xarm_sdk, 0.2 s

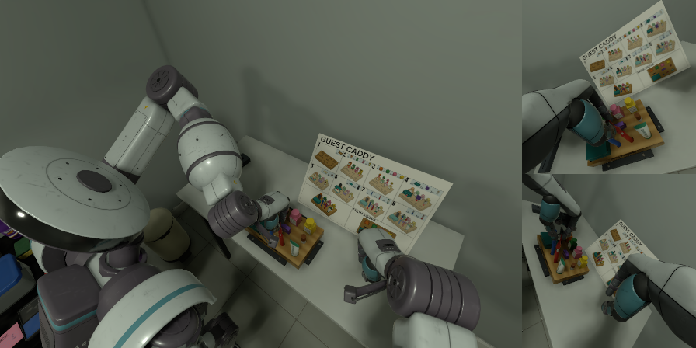R 494 -457 1031, 1 0 -100, 83 56 0, 4, tips 21 41 153, 24 76 155, 9 54 93. L 481 -197 987, 4 0 -100, -99 -11 -4, 0, tips 22 -44 152, 24 -72 154, 9 -55 79. Camera 221 -454 1634, 45 50 -74, 63 -76 -13
right.set_servo_cartesian([494.2, -456.8, 1031.0, 179.8, 0.3, 123.8])
right.set_gripper_position(30)
right.move_thumb(21.0, 40.5, 152.7)
right.move_index(23.6, 76.1, 154.8)
right.move_middle(9.0, 54.2, 92.6)
left.set_servo_cartesian([480.8, -197.2, 987.0, -177.6, 0.0, -83.4])
left.set_gripper_position(0)
left.move_thumb(21.7, -44.0, 152.3)
left.move_index(24.2, -72.5, 154.2)
left.move_middle(9.0, -55.2, 78.9)

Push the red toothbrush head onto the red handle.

right.set_servo_cartesian([494.1, -456.8, 1031.0, 179.8, 0.3, 123.8])
right.set_gripper_position(29)
right.move_thumb(20.9, 40.3, 152.8)
right.move_index(23.5, 76.1, 154.8)
right.move_middle(8.9, 54.2, 92.4)
left.set_servo_cartesian([480.9, -197.2, 984.4, -177.7, 0.0, -83.6])
left.set_gripper_position(3)
left.move_thumb(22.9, -54.9, 149.0)
left.move_index(26.0, -61.7, 150.7)
left.move_middle(9.0, -55.2, 78.8)
